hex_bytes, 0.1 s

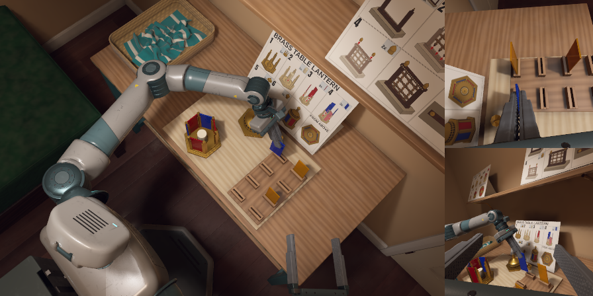R 241 968 119, 0 7 100, 93 36 -2, 128. L 205 1198 490, 37 87 -31, -65 1 -76, 3. Base. Camera 2166, 0 93 37, 100 0 0

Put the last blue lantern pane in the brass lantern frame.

8008008008008008000007A982F78086C7DF723FFF800800800
